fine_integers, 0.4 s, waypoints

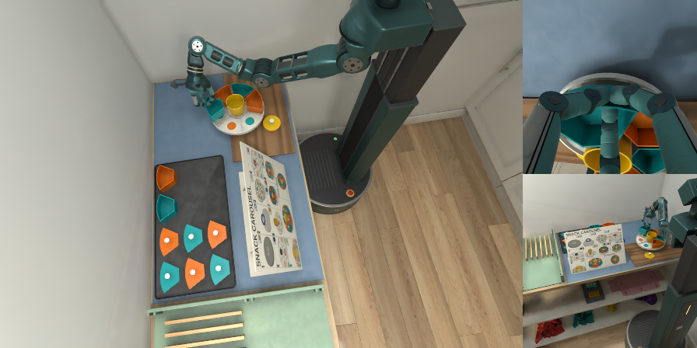R 629 -99 106, -4 13 -99, -56 -82 -8, 0, tips 0 -8 150, 6 4 151, -8 5 152. Base. Camera 434 668 1117, 1 -37 -93, -99 14 -6
62935,-9877,10636,-28955,8905,1107,18,0,-802,15003,643,371,15061,-842,486,15214,0,0,0

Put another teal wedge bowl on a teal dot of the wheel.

62841,-9887,9825,-28969,8865,1086,38,-100,98,14502,-1057,-129,14061,1359,-714,13606,3,0,-1
